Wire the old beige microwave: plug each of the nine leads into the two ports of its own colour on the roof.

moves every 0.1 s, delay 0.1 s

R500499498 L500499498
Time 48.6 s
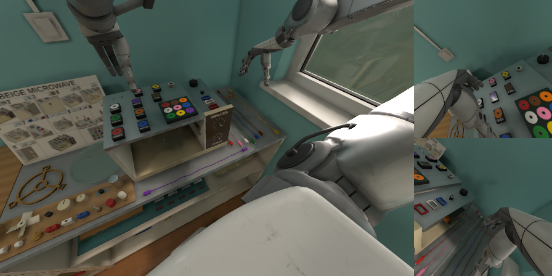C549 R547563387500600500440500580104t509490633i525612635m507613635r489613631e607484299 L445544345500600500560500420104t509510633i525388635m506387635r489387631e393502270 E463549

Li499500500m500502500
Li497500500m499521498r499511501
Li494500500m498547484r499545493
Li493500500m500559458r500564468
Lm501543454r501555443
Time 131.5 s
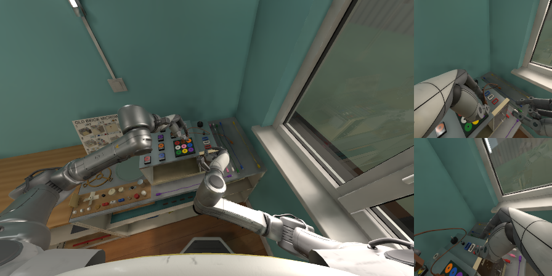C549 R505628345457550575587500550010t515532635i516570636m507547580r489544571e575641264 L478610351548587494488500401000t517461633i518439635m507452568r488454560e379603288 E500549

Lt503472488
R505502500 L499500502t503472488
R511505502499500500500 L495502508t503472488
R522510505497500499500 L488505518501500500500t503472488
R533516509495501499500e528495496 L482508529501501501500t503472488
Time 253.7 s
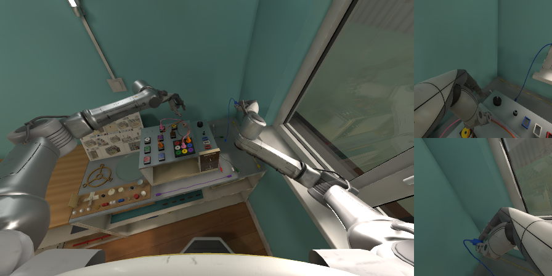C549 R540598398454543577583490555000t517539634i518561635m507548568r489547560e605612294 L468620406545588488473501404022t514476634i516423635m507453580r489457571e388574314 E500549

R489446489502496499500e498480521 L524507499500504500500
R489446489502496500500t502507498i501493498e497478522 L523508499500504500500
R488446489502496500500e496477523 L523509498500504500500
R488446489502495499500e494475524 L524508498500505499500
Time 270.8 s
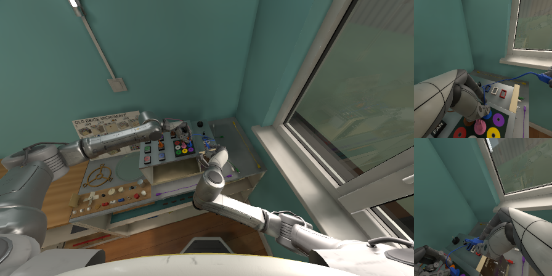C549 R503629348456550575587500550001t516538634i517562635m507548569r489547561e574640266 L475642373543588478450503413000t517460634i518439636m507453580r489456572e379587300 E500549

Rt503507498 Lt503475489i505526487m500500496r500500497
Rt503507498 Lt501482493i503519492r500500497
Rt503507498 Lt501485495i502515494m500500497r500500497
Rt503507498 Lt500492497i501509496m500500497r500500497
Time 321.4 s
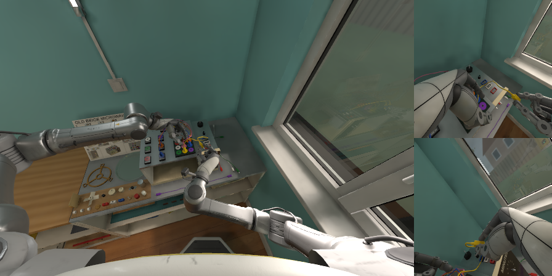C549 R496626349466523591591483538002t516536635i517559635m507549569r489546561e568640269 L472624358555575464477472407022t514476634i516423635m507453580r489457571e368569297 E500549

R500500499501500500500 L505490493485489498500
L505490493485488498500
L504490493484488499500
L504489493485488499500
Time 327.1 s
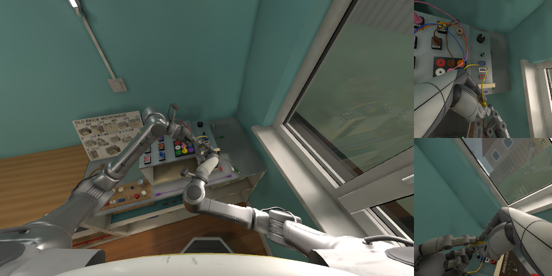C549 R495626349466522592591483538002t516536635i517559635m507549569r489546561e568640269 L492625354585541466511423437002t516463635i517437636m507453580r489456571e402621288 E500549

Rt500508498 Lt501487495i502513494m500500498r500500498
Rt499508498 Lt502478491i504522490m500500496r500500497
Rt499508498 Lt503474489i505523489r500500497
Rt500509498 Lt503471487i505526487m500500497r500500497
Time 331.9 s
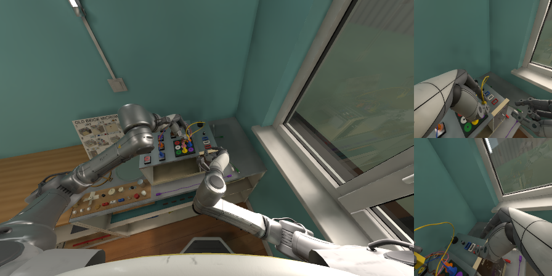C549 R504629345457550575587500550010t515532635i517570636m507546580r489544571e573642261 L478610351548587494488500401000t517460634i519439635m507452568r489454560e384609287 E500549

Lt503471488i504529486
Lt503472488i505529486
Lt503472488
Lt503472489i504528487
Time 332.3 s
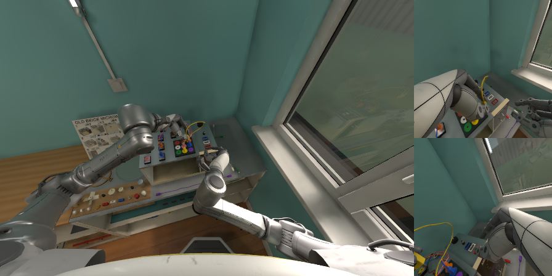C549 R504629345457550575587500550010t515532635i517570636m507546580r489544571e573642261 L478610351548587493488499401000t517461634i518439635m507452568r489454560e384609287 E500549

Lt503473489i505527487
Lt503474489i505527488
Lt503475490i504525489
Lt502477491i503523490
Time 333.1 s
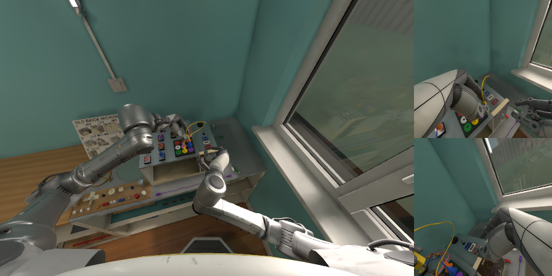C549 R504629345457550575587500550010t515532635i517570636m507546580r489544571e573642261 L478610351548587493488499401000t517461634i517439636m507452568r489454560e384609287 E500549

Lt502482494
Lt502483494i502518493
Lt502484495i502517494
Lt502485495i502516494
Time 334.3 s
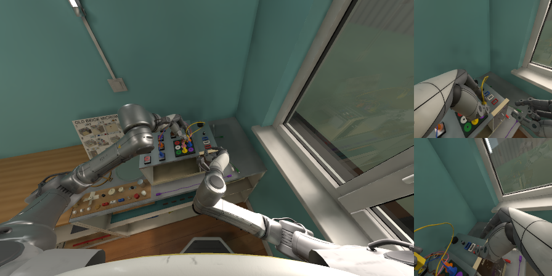C549 R504629345457550575587500550010t515532635i517570636m507546580r489544571e573642261 L478610351548587493488499401001t516462635i517438636m507452568r489454561e384609287 E500549

Li501506498m500501504r500501504
R502501499500499500500 L500499500t501494498m500501504r500501504
R504506499500497499500 L498501505501500501500t501495499m500500504r500501504
R508513500499494498500 L494503513501499501500i501506499m500500504r500501503
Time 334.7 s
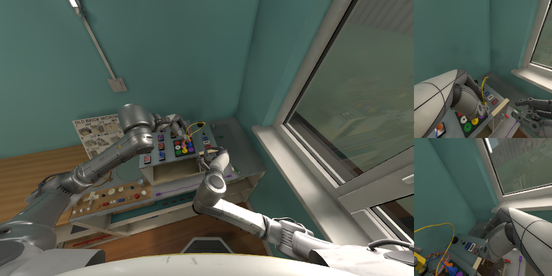C549 R505629345456550575586499551010t515532635i517570636m507546580r489544571e575642260 L478610351548587493488499401000t516462635i517438636m507453573r489455565e384609287 E500549

R514523501498489495500 L489506524i501505499
R518530501497484494500e550487499 L485509533501498501500m500500502r500500502
R520534501497482493500e556482501 L484511537501497501500
R520535502497482493500e552479502 L483511538m500500501
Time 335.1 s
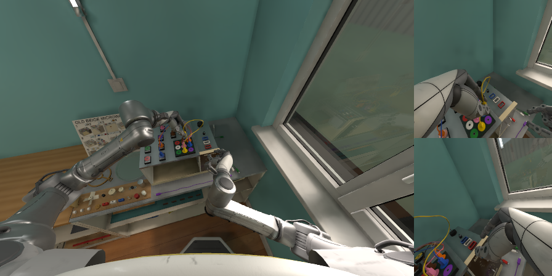C549 R510640345448556564575495565010t515532635i517570636m507546580r489544571e594637259 L472613363547588495490500401001t516462635i517438637m507453577r489456568e384607289 E500549

R519536502497482493500e548476503 L482510538501498501500
R519536501496482492500e544475505 L481510538501497501500m500500501r500501501
R519536501496482492500e539474507 L481511538501497501500
R519536501497481493500e534474509 L481511538501497501500
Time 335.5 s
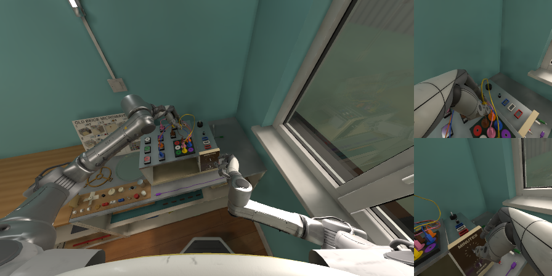C549 R517656346440565547555492583010t515532635i517570636m507546580r489544571e611628260 L464618380547588497493500400001t516462635i518438637m507453578r489456569e384604293 E500549

R519535502497481493500e529475511 L481510538502497501500
R519536502496482492500e523478513 L481511538502497501500
R518536502496482492500e517479514 L481511538
R518535503497482493500e513481515 L481511537501498502500
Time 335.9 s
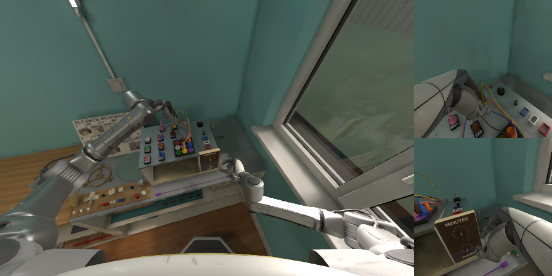C549 R524672346438574527530491595010t515532635i517570636m507546580r489544571e621618264 L456623397546589499496501400001t516462635i518438637m507453578r489457570e387601298 E500549

R518535503497482493500 L482510536501497502500
R520535506496482492500 L484509533501497501500
R524535511496482492500 L488506525
R529534517497483493500 L493504515501499501500
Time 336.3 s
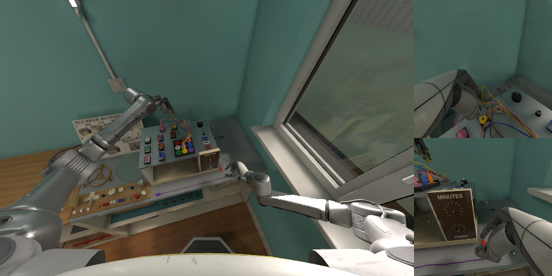C549 R532688347442581507504494600010t515532635i517570636m507546580r489544571e624613271 L448628412544590501499501400001t516462635i518438637m507453578r489457570e392598305 E500549

R531533520497484494500 L497501505501499501500
R529529521498486494500 L499499500
R521521516498490495500
R513513510499494496500
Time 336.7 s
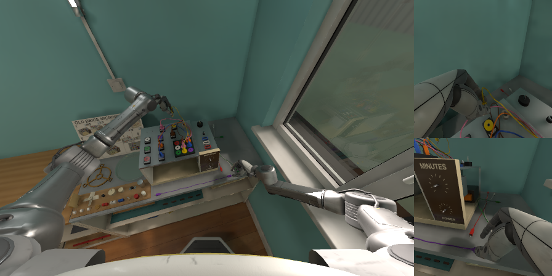C549 R545702355449586492481498598010t515532635i517570636m507546580r489544571e619613277 L447628415544590502500502400001t516462635i518438637m507453578r489457570e393597306 E500549

R506505504500497498500
hold
hold
hold
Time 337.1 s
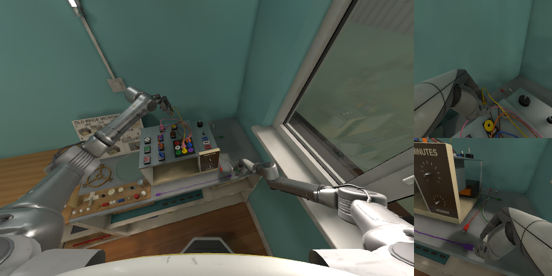C549 R547704357451587489477500597010t515532635i517570636m507546580r489544571e619613279 L447628415544590502500502400001t516462635i518438637m507453578r489457570e393597305 E500549

hold
hold
R498500500 L499499499
L498499498
hold
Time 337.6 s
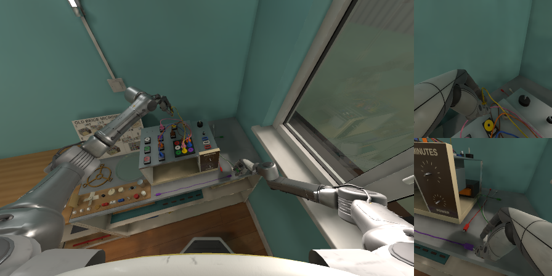C549 R547705357451587489477500597010t515532635i517570636m507546580r489544571e618613279 L447628415544590502500502400001t516462635i518438637m507453578r489457570e393597305 E500549

hold
hold
R497501498500499500500 L500504497t501493498i501508498
R494504498 L500512495t502483495i502517494m500500499r500499499
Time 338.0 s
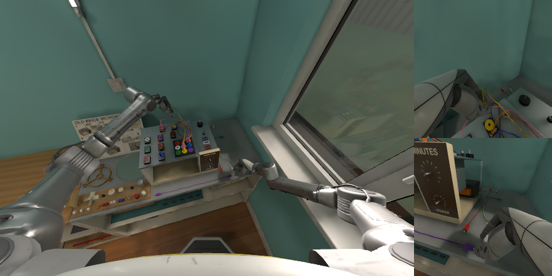C549 R546705357451587489477500597010t515532635i517570636m507546580r489544571e618613279 L447629414544590502500502400001t516462635i518438637m507453578r489457570e393598305 E500549

R491508497500498500500 L500522493t503473489i504527488m500500497r500500497
R488510496500497500500 L499528493t505465485i507534483
R489511496500497500500 L499528495t504465484m500500497r500500497
R492511497 L500524497t504466485m500500497r500500497
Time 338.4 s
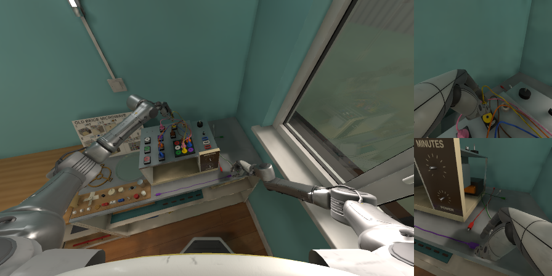C549 R542709356452586487474500596010t515532635i517570636m507546580r489544571e614617279 L446640412544590502500502400000t517461635i517439636m507453575r489457567e394603302 E500549

R495510498 L501518499t504466485m500500497r500500497
R497508499 L500512498t504466485m500500497r500499497
R498505499 L500507498t504466484i507534483m500500497r500499497
R499503499 L500506498t504466484m500500497
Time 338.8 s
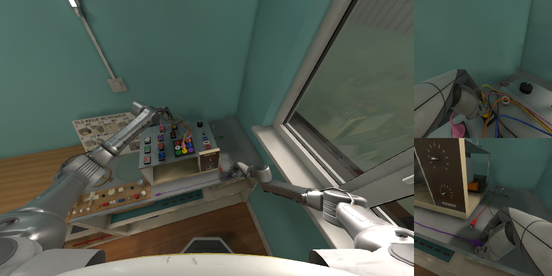C549 R541713356452586487473500596010t515532635i517570636m507546580r489544571e610620279 L447645413544590502500503400000t517461635i517439636m507453571r489456563e395605302 E500549

Lt504466485m500500497r500499498
Lt504467485m500499498
R499501500 Lt504467485m500499498r500499499
Lt504467485r500499499
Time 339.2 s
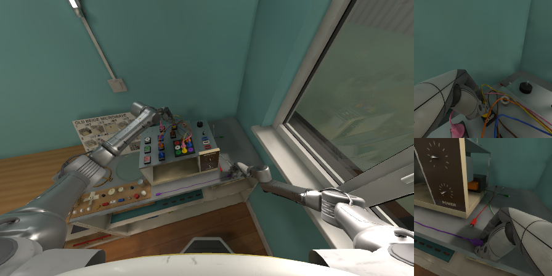C549 R541713356452586487473500596010t515532635i517570636m507546580r489544571e609620280 L447645413544590502500503400000t517460635i517439637m507452568r489454561e396605302 E500549

Rt501503500i500498500 Lt504467485
Rt501506500i500495500 L499503498t504467485
Ri500495500 L498501498t504467485
Rt501507500i500494500 L498498499t504467485
Rt501508499i500494500 L499497499t504467485
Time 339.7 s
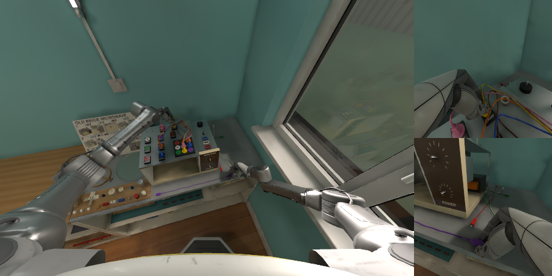C549 R541713356452586486473500596006t516534635i517565636m507546580r489544571e610620280 L446645413544590502500503400000t517460635i517439637m507451568r489454560e395605302 E500549

Rt501507498i501496499 L499499499t504467485
R499501499t502513496i502491497m500501498r500500498 L499502499t504467485
Rt502518494i503485494m500500496r500500497 L499505499t504467485
Rt502519494i503483494r500500497 L500506498t504467485
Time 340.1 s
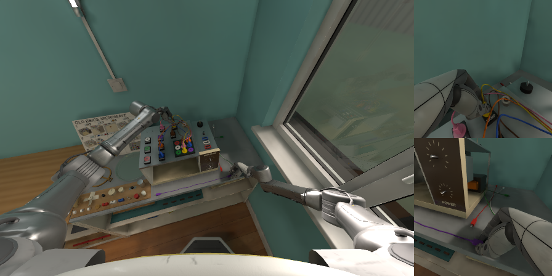C549 R541713356452587486473500596000t516538634i518562635m507547579r489544570e609620279 L446645413544590502500503400000t517460635i517439637m507451568r489454560e395605302 E500549

Rt502518494m500500497r500500497 L499506498t504467485
Rt502518494i502483493m500500497r500500497 Lt504467485
Rt502518494m500500497r500500497 L499506499t504467485
Rt502518494m500500497r500500497 Lt504467485
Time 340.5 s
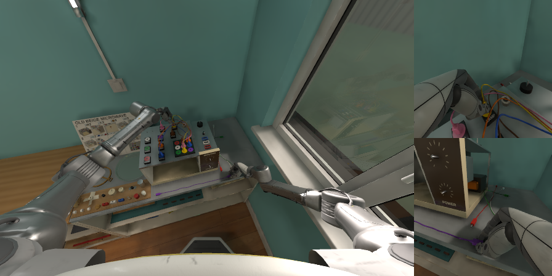C549 R541714356452586487473500596000t517539634i518561635m507547574r489544566e609621280 L446645413544590503500503400000t517460635i517439637m507451568r489454560e395605302 E500549

Rt502518494i503484494m500500497r500501497 Lt504467485
Rt502518494m500500497r500501497 Lt504467485
Rt502518494m500500497r500501497 L499503498t504467485
Rt502518494i502483493m500500497r500501498 L499501498t504467485
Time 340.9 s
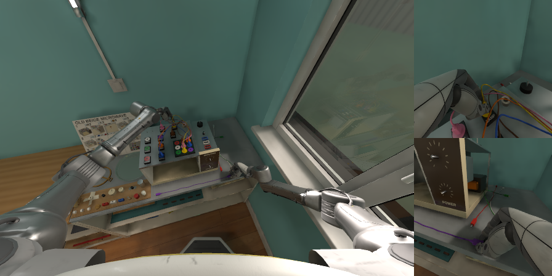C549 R541714356452586487473500596000t517539634i518561635m507547571r489545562e609621280 L446645413544590502500503400000t517460635i517439637m507451568r489454560e395605302 E500549

Rt502518494m500501498 L499498499t504467485
Rt502518494m500501498r500502499 L499497500t504467485
Rt502518494m500501499 L500499500t504467485
Rt502518494 L501502500t504467485
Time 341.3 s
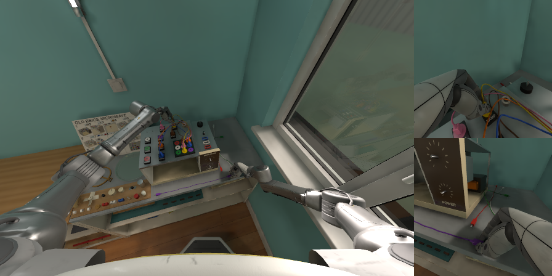C549 R541713356452587486473500596000t517538634i517561635m507548568r489546561e610620279 L446645413544590502500502400000t517460635i517439637m507451568r489454560e395604302 E500549

Rt502518494 L501505499t504467485
Rt502518494 L500507499t504467485
Rt502518494 Lt504467485
Rt501515495i502486495 Lt504467485
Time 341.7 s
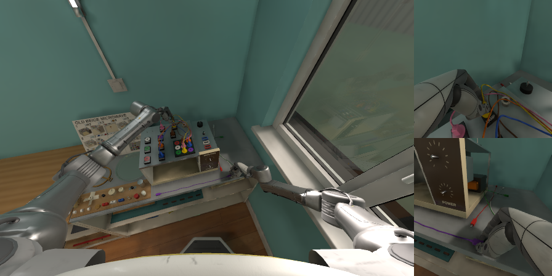C549 R541714356452587487473500596000t517539634i517561635m507548568r489547560e609621280 L446645413544590502500503400000t517460635i517439637m507451568r489454560e396605303 E500549

Rt501510497i502491497 Lt504467485
Rt501511496i502489496 Lt504467485
Rt501514496i502486495 Lt504467485
Rt501516495i502484494 L499503498t504467485
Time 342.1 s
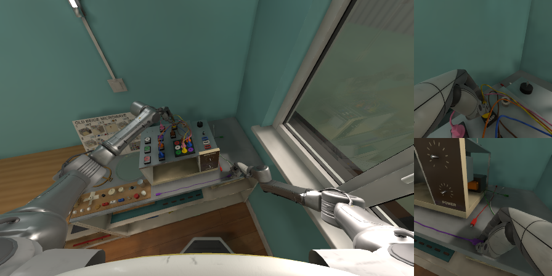C549 R541714356452586487473500596000t517539634i518562636m507548568r489547560e609621280 L447645414544590502500503400000t517460635i517439637m507451568r489454560e396605303 E500549

Rt502517494i503482493 L499500498t504467485
Rt501517494 L499498498t504467485
Rt501517494 L499497497t504467485
Rt502518494i503483493 L500499497t504467485
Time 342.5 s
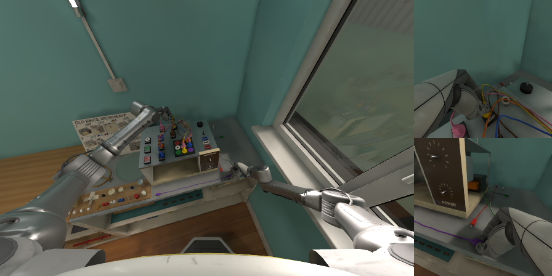C549 R541713356452586486473500596000t517538634i517561635m507548568r489547560e610620279 L446645413544590502500502400000t517460635i517439637m507451568r489454560e395605302 E500549

Rt502518494 L500502496t504467485
Rt501518494 L501505497t504467485
Rt502518494 L500507498t504467485
Rt501518494 Lt504467485
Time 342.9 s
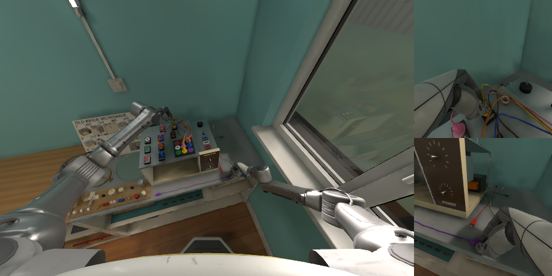C549 R541714356452587487473500596000t517539634i517561635m507548568r489547560e609620279 L447645412544590502500503400000t517460635i517439637m507451568r489454560e395605301 E500549

Rt501517494 Lt504467485
Rt501517494 Lt504467485
Rt501517494 Lt504467485
Rt501517494 Lt504467485
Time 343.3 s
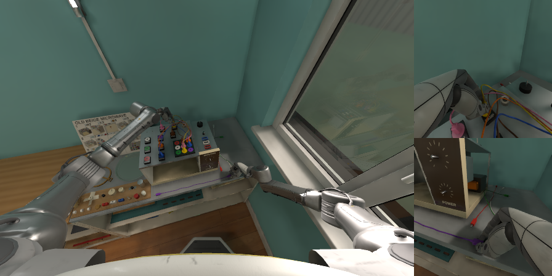C549 R541714356452586487473500596000t517539634i517561635m507548568r489547560e609621279 L447645413544590503500503400000t517460635i517439637m507451568r489454560e395605302 E500549

Rt501517494 L499503498t504467485
Rt501517494 L499500498t504467485
Rt501517494 L499498499t504467485
Rt501517494 L500497499t504467485
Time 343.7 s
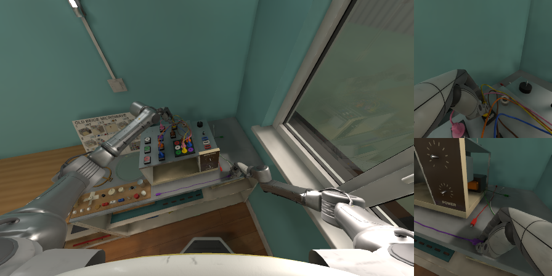C549 R541713356452586487473500596000t517539634i517561635m507548568r489547560e609620279 L447645412544590502500503400000t517460635i517439637m507451568r489454560e395605301 E500549

Rt501518494 L501499500t504467485
Rt501518494 L502502500t504467485
Rt501518494 L502505499t504467485
Rt501518494 L501506499t504467485
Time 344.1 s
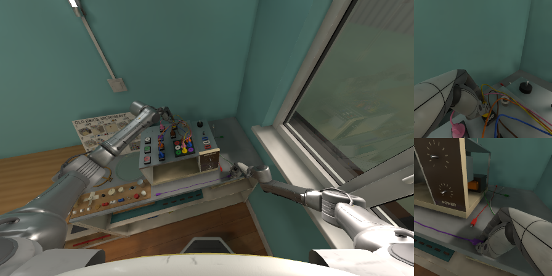C549 R541713356452587487473500596000t517539634i517561635m507548568r489547560e610620279 L447645412544590502500502400000t517460635i517439637m507451568r489454560e396605302 E500549

Rt501518494 L499506499t504467485
Rt501517494 Lt504467485
Rt501517494 Lt504467485
Rt501517494 Lt504467485
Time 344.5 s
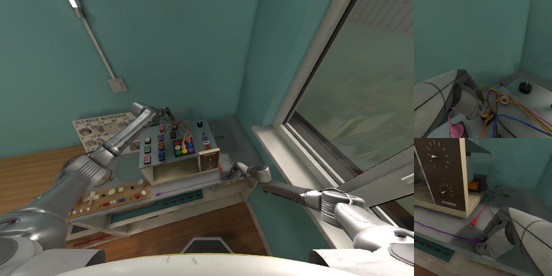C549 R541714356452586487473500596000t517539634i517561635m507548568r489547560e609621279 L447645413544590502500503400000t517460635i517439637m507451568r489454560e396605302 E500549

R499499499t501517494 L499505498t504467485
R500495499t501517494 L500503498t504467485
R500488498t501515495i503486494 L500499498t504467485
R499478496501501501500t500509498i502491497 L499495498t504467485
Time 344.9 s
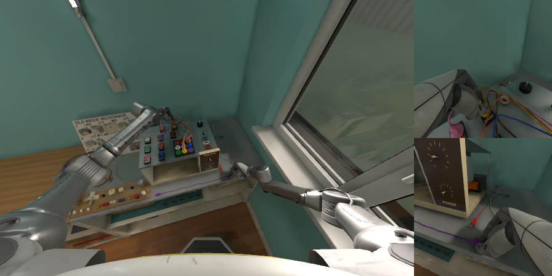C549 R541712356452586487473500596000t517539634i517561635m507548568r489547560e611619279 L447646413544590502500502400000t517460635i517439637m507451568r489454560e396605302 E500549

R497470494502503502500t500508498i501492497 L500489499t504467485
R494467491503508505500t500508498 L501480499t504467485
R491465489504511507500t500508497 L500474498t504467485
R488466487504513509500t501510497i502490497 L500471498t504467485
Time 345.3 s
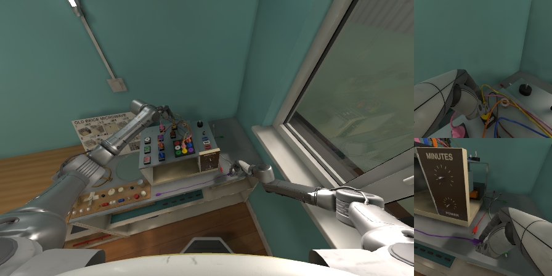C549 R539700353447585493481496598001t516538635i517562635m507548568r489547560e620615273 L447640412544590502500502400000t517460635i517439637m507451568r489454560e395603302 E500549

R486466488505515510500t500512496i502488496e504513467 L499468499t504467485
R486467488505516510500t500514496i502487495e499516465 L500468499t504467485
R486467489505516510500t501516495i502485494 L500471499t504467485
R485467488506516510500t501517495i503484494 L499479499t504467485
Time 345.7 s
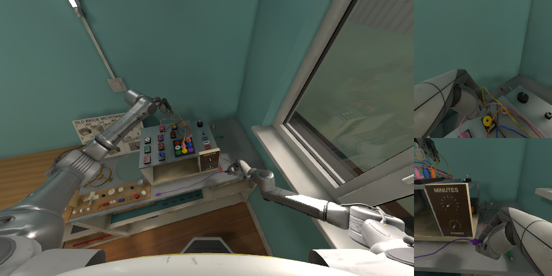C549 R533685349437577511503488599000t516538635i517561635m507548568r489547560e621620259 L447628412544590502500502400000t517460635i517439637m507451568r489454560e392598304 E500549

R485466487506516509500t501518494i503483494 L500486499t504467485
R486466487505516509500t501518494e483521468 L501493497t504467485
R485466489505516509500t501517494i503483493e480520471 L503496493t504467485e497498500
R484465489504516509500t501518494e476520476 L507496483500501500500t504467485
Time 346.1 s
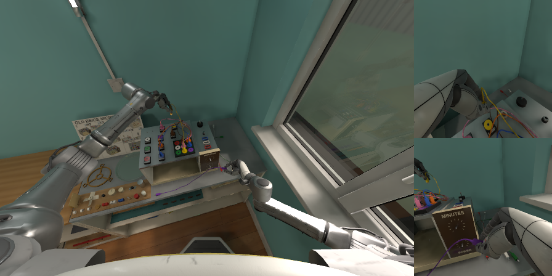C549 R527670345433567532528483595000t517539635i518561636m507548568r489547560e615628245 L448622412544590502500502400000t517460635i517439637m507451568r489454560e391597305 E500549

R484463489502517508500t501518494e473519481 L513494472t504467485
R483462489501518507500t501518494e469519486 L518492461500502500500t504467485
R483460490500518507500t501518494i501483493e463520489 L522490453500503499500t504467485
R482460490500518507500t501518494e457521491 L523489451500503500500t504467485
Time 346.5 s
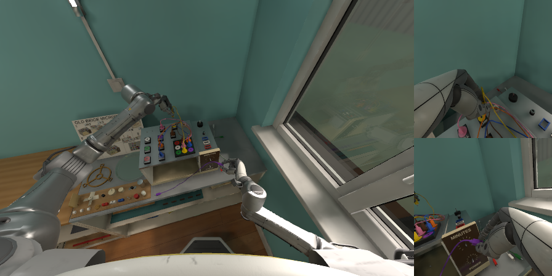C549 R520654342436558550552485584000t517538635i519561635m507548568r489547560e603636238 L454620399543590502498503400000t517460635i517439637m507451568r489454560e386600298 E500549

R482461490499518507500t502518494e451521494 L524489451499503500500t504467485
R482460490499518507500t502518494e445520496 L525489451499504500500t504467485
R483461490499517506500t502518494e440517498 L524490451499504500500t504467485
R483462490499517506500t502518494e442513505 L524490450499504500500t504467485
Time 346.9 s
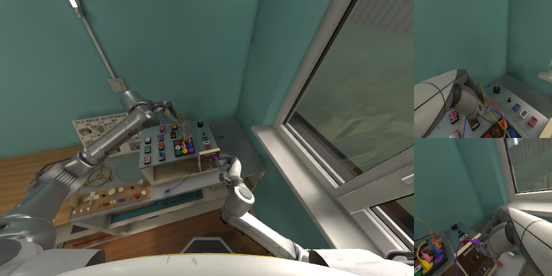C549 R514637339445553565573493568000t516538635i517561635m507548568r489547560e582644236 L464615379543590500494503400000t517460635i517439637m507451568r489454560e383604292 E500549

R484464491499516506500t502518494e451507517 L525489450t504467485
R488472493500512504500t502518494e463504518 L524489452499503500500t504467485
R492481496500508503500t502518494e472502511 L523490456499504500500t504467485
R496491498t502518494 L519493465t504467485
